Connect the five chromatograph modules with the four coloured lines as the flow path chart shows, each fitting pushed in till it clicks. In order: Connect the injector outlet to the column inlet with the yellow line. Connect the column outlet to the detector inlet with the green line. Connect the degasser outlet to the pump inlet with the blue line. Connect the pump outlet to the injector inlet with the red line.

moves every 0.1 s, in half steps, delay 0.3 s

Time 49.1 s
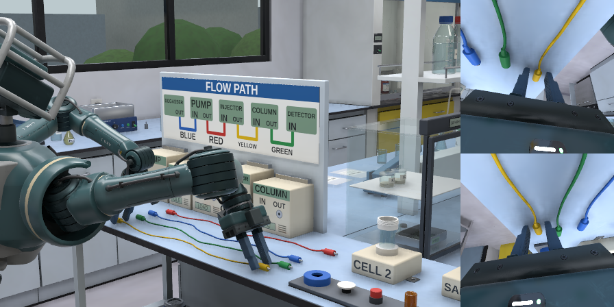C510 R518627596534586463572501569030e492563544 L421627694465587535429500429030e381553712

hold
hold
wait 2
R500494500500496500500 L500494500500502500500
R500488502500494500500 L502490500500506500500
R501482506502488500500 L506482501500514500500
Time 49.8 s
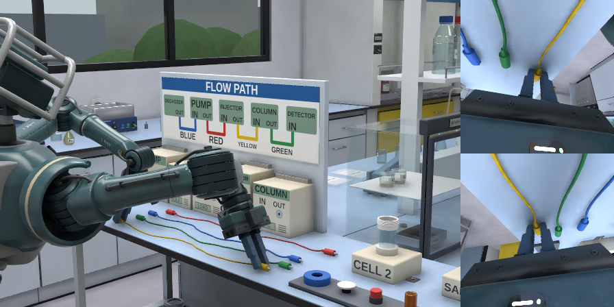C510 R518627596534586463572501569013e492563544 L421627695465587535429500429014e381553712

R500478512502480500500 L511476502500522500500
R500476522500472500500 L523474502500528498500
R499478535500470500500 L533480503500532498500
R499486545500466500500e501482518 L543486503500536500500
R498490551500464500500 L549492504500538500500
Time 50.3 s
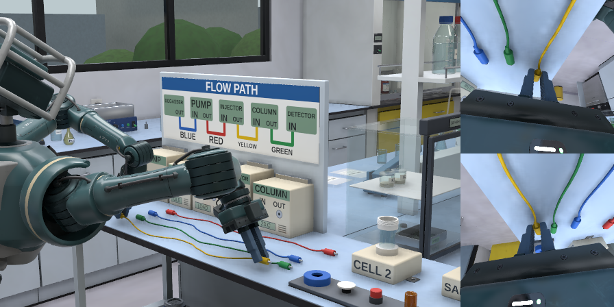C510 R518623598538587468564500577013e492562542 L423623695469587539421500438014e380551711

R497492555500464500500 L551494504500538500500
R497494555502464500500 L551494504500538500500
R497494555502464500500 L553492502500538498500e512494488
R497492555500464500500 L553492502500538498500
R497492555500464500500 L551494504500538500500
